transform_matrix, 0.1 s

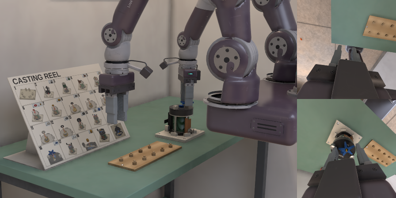R 442 -251 988, 0 0 -100, -70 72 0, 57. L 362 251 1038, 0 0 -100, -1 -100 0, 32. Base. Camera -401 1183 1348, 57 -80 -21, -81 -58 1
right matrix: -0.718 -0.696 -0.004 0.442 -0.696 0.718 0.002 -0.251 0.002 0.005 -1.000 0.988; gripper: 0.057
left matrix: 1.000 -0.006 -0.004 0.362 -0.006 -1.000 0.003 0.251 -0.004 -0.003 -1.000 1.038; gripper: 0.032
base: 0.000 0.000 0.000

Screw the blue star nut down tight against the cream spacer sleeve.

right matrix: -0.282 -0.959 -0.011 0.442 -0.960 0.282 0.002 -0.251 0.001 0.011 -1.000 0.988
left matrix: 1.000 -0.006 -0.004 0.362 -0.006 -1.000 0.004 0.251 -0.004 -0.004 -1.000 1.038
